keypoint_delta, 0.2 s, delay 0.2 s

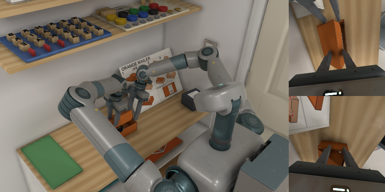R -51 984 1222, -23 95 -20, 66 0 -75, 50. L -147 936 1120, -14 98 15, 65 20 -73, 45. Base. Camera 1055, 1 57 82, 100 -2 0

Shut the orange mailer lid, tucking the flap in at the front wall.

R499513499507502500501502507 L518527478468496539478477527 B500500500
